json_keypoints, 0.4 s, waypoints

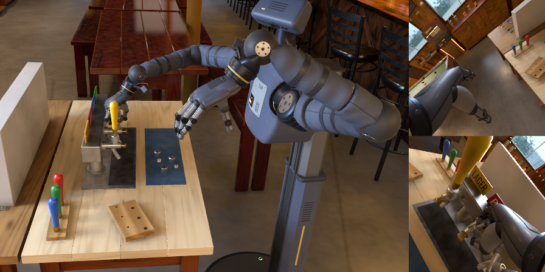R 591 -307 177, 0 0 -100, 92 40 0, 4, tips 17 33 106, 18 60 108, 6 43 69, -10 41 62, -21 39 56. L 402 440 528, 0 0 -100, -100 0 0, 96, tips 15 12 123, 21 -106 124, 4 -106 125, -13 -107 122, -28 -104 102. Base. Camera 609 1285 969, -21 -86 -47, -98 20 6
{"right": {"points": [590.8, -306.5, 297.1, 579.8, -311.5, 177.1, 602.1, -301.9, 177.1], "thumb": [17.3, 32.6, 105.9], "index": [18.1, 60.3, 107.8], "middle": [6.1, 43.4, 69.1], "ring": [-10.0, 41.0, 61.8], "little": [-21.1, 39.4, 55.7]}, "left": {"points": [402.4, 440.2, 648.4, 344.5, 440.1, 528.4, 460.5, 440.2, 528.4], "thumb": [15.0, 12.0, 123.1], "index": [21.1, -105.6, 124.2], "middle": [4.0, -106.2, 125.3], "ring": [-12.6, -106.9, 121.5], "little": [-28.1, -104.4, 102.2]}, "base": [0.0, 0.0, 0.000]}

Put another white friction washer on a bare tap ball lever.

{"right": {"points": [590.9, -306.5, 296.8, 575.6, -313.5, 176.8, 606.6, -300.1, 176.8], "thumb": [17.3, 26.8, 105.8], "index": [17.2, 67.6, 107.7], "middle": [6.1, 43.4, 72.1], "ring": [-10.0, 41.0, 63.8], "little": [-21.1, 39.4, 57.7]}, "left": {"points": [402.5, 440.0, 648.4, 344.6, 440.0, 528.3, 460.6, 440.0, 528.5]}}
